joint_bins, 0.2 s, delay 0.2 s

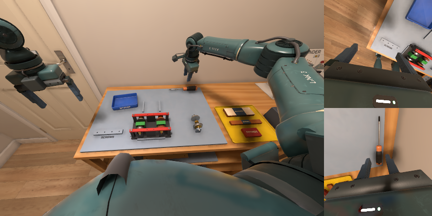R joints 97 42 -103 64 -93 76 116, 623 -357 144, 22 -12 -97, 97 -4 23, 42. L joints 102 46 -90 92 98 -98 47, 494 235 227, 0 0 -100, 0 -100 0, 110. Torso joints 390. Base. Head -18 47. Camera 105 -25 498, 65 -21 -73, -31 -95 0

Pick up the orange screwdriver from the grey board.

121 126 127 124 127 121 130 96 128 128 128 128 128 128 128 255 128 128 128 128 128 128
